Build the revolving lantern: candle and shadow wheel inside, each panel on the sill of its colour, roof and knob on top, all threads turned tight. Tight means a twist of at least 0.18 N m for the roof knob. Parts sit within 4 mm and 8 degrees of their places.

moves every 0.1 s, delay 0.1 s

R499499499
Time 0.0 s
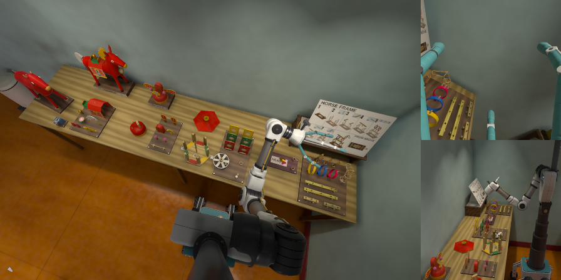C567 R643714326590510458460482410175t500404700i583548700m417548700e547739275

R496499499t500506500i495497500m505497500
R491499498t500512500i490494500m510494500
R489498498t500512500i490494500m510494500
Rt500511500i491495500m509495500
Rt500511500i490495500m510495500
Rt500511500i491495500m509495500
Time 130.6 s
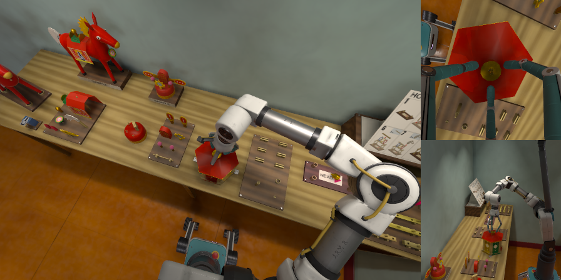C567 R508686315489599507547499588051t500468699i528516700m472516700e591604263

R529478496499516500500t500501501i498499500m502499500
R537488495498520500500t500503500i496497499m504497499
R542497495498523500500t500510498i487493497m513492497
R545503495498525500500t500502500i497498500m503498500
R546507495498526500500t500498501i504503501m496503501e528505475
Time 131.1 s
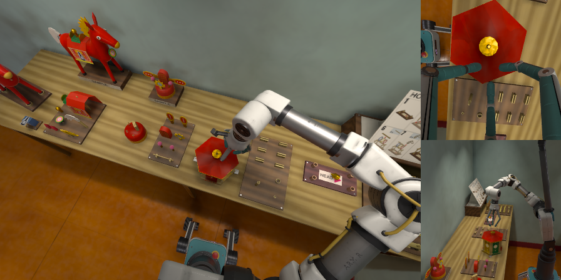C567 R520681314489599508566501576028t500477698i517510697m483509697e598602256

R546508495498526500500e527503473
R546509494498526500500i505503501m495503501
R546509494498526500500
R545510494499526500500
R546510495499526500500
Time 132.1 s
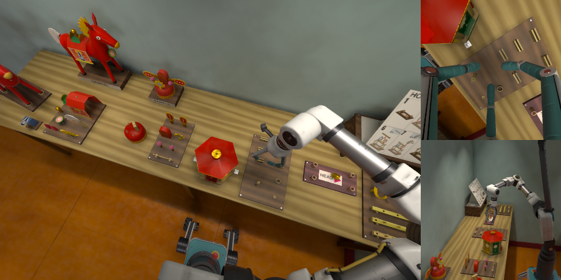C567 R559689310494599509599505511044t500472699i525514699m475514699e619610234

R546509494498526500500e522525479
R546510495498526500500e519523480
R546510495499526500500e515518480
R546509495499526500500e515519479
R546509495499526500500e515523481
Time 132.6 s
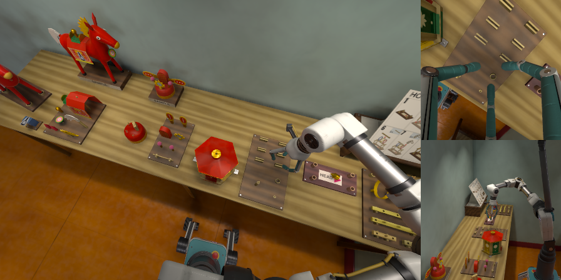C567 R576693309496600508598505479044t500472699i525514699m475514699e625617228

R546509495498526500500
R546510495498526500500
R546509495498526500500
R546509495498526500500
R546509495498526500500
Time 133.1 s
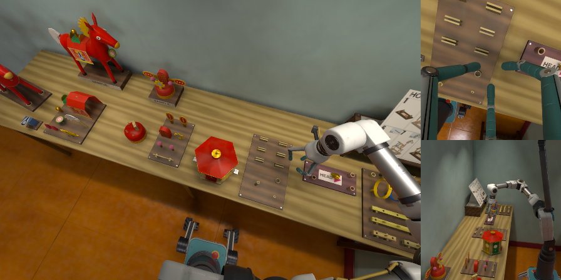C567 R594697307498600507584505446044t500472699i525514699m475514699e630624220

R546509495498526500500
R547509495498526500500e507516488
R547509494498526500500e506515489
R547509495499526500500
R546509495499525500500
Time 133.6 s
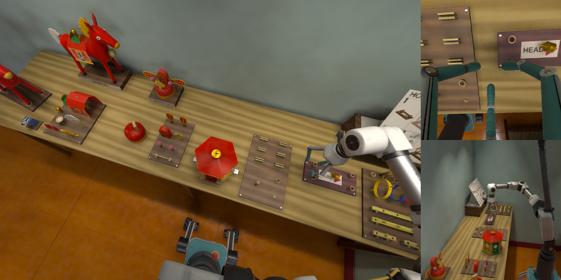C567 R615702305499600504557504418044t500472699i525514699m475514699e633631214

R546509495498525500500
R546510495498526500500
R546510495498526499500
R546509495498526499500
R546511495499525500500
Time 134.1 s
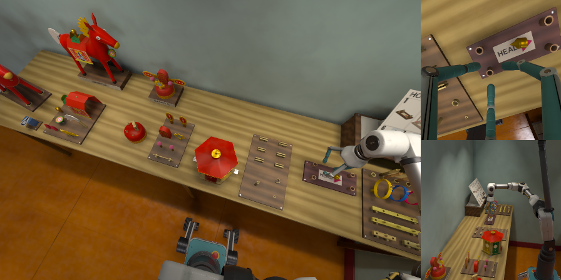C567 R633706303500600502525502403044t500472699i525514699m475514699e634634212

R544514495499524500500
R539519496499521500500
R531523496499517499500
R521524497499512499500
R512522498499508499500
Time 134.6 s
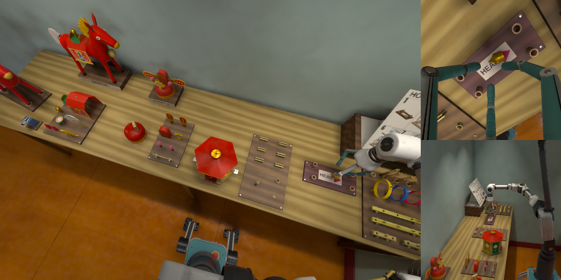C567 R648714301500600500498500400044t500472699i525514699m475514699e634637212

R505515499
R501508499
hold
R499499499501500500500
hold
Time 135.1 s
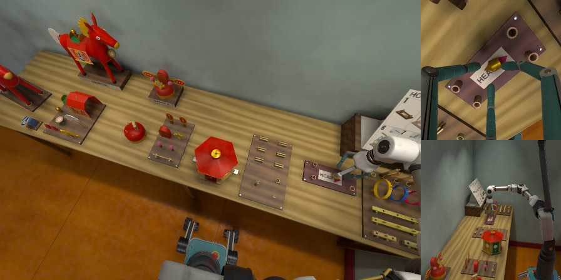C567 R650718301500600499494499400044t500472699i525514699m475514699e634638213

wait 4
R498498500
hold
hold
R499502498
R500507497
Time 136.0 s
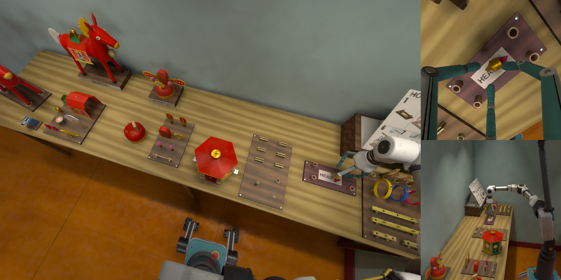C567 R650718301500600500495500400044t500472699i525514699m475514699e634638213

R502515495500501500500
R502521494
R502524494
R501522496
R500517497
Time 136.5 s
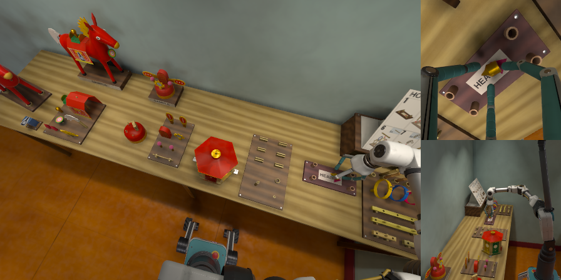C567 R651726300500600500494500400044t500472699i525514699m475514699e635641212

R499512498
hold
hold
hold
Rt500503500i498498500m502499500
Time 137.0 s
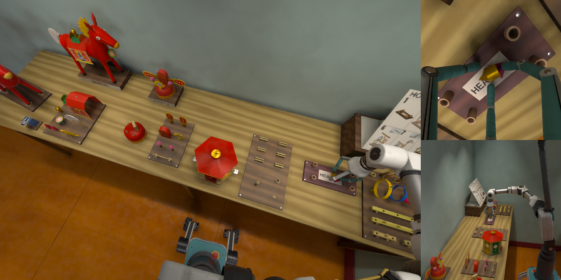C567 R651730300500600500494500400044t500472699i524514699m476514699e635642212

Rt500505500i496497500m504497500
Rt500505500
Rt500505500i496498500m504497500
Rt500505500i496498500m504498500
Rt500505500i496498500m504498500
Rt500505500i496498500m504498500
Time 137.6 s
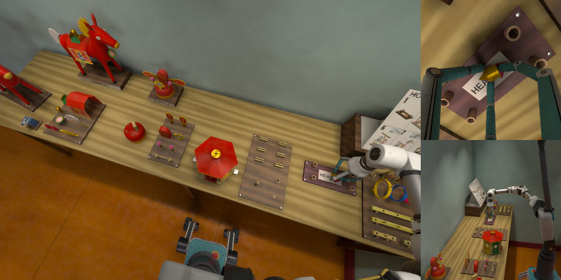C567 R651730300500600500494500400028t500480700i518511699m481511699e635642212

Rt500500499i496497500m501500500
Rt500504498i495497498m505497498
Rt500508497i490494496m510494496
Rt500512497i487493495m514491495
Ri487493495
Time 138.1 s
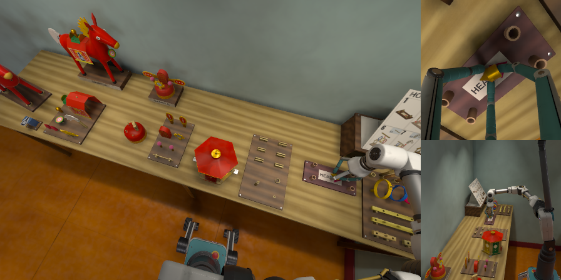C567 R651730300500600500494500400024t500482699i516509699m484510699e635642212

Rt500511497i487492495
Rm513491495
Rt500511497m514491495
Ri487491495
hold
hold
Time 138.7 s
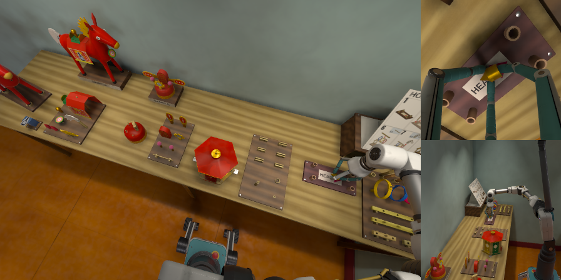C567 R651730300500600500494500400023t500483699i516509699m484509699e635642212

R499493499t500512496
R499487499
R498483499500497500500
R498484499500494500500
R497486499500489500500
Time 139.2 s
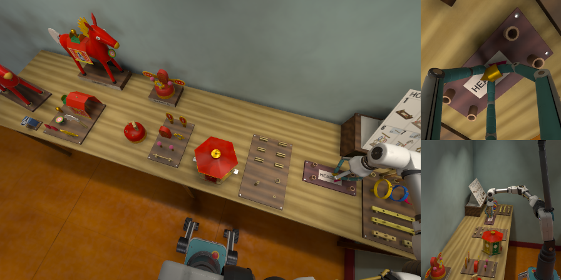C567 R651726300500600500495500400023t500483699i516509699m484510699e635641211

R497489499500485500500
R497492498500481500500
R497494498500478500500t500511497m513490495
R497496498500476500500
R496497497500475500500
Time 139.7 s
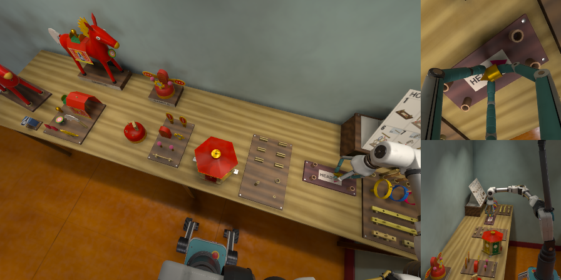C567 R650723299500600500518500402023t500483699i516509699m484509699e635641211

R496498497500475500500
R496498497500475500500
R496498498500475500500
R496498498500475500500
R496498498500475500500e500500502
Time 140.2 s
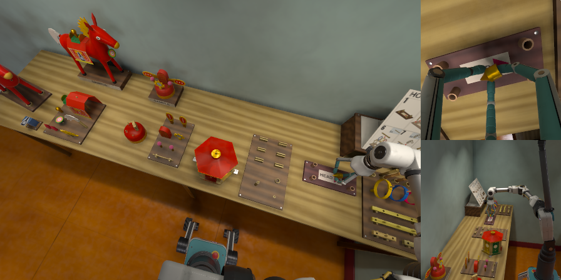C567 R649723299500600500547500412023t500483699i516509699m484509699e635642210

R496498497500475500500e500499502
R497497498500475500500e499498501
R497497498500475500500
R497497497500475500500i487491495m512489495
R496498497500475500500
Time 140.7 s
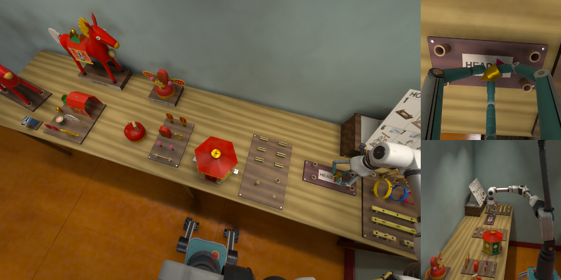C567 R648724299500600500576500435023t500483699i516509699m484509699e635642211

R496499498500475500500
R496498498501475500500
R496497498501475500500
R497498498500475500500
R497498497500475500500
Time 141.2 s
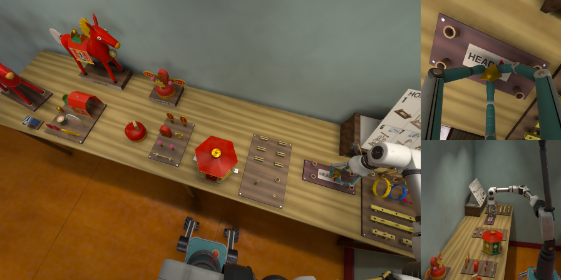C567 R648724299500600500592500461023t500482699i515509699m484508699e636643210

R496498497500475500500
R496497497500475500500i488490495m513491495
R496497498500475500500
R497499498500476500500
R497500498500478500500
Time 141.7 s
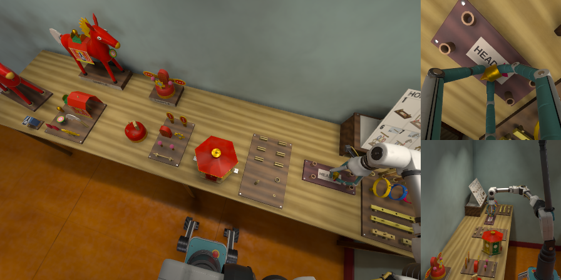C567 R647724298500600500600500495023t500482699i515509699m484509699e636644209

R497502498500481500500
R497503498500484500500t500508498i493493498m508493497
R497505499500488499500e500499502
R498506499500492499500
Rt500509497
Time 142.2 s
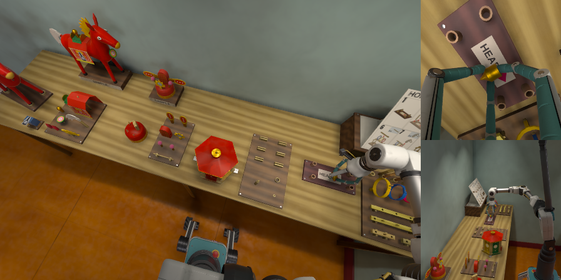C567 R646725297500600500598500522023t500482699i516508699m484509699e636643209

hold
hold
hold
hold
R498501499
R498504498500501500500
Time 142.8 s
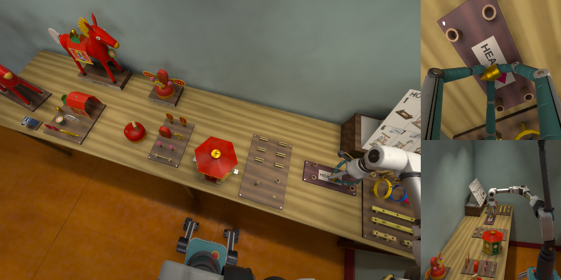C567 R646725297500600500597500524023t500482699i516509699m484509699e635643208

R498507498
R499509498
R499509498
R499508499
hold
